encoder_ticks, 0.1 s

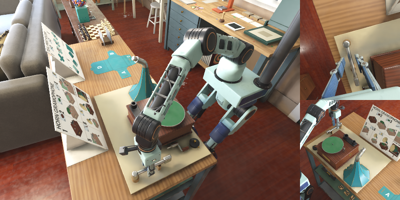R joints -9 60 23 61 -22 64 32, 631 229 80, -1 0 -100, 0 -100 0, 40. Torso joints 341. Base. Camera 767 506 794, -32 -62 -72, -90 44 1
1941,2730,2310,2739,1799,2775,2408,40,341,0,0,2048

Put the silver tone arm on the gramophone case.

1940,2737,2306,2746,1797,2759,2411,40,341,0,0,2048
